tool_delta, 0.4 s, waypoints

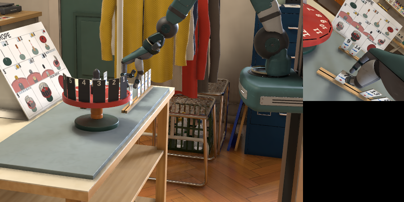R -61 448 1721, -4 99 -12, -95 0 32, 5, tips 15 32 125, 15 60 126, 7 44 74. Camera 541, 1 28 96, 100 -2 0

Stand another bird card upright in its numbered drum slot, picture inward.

R499499512500500500495t500510500i502490500m500500499
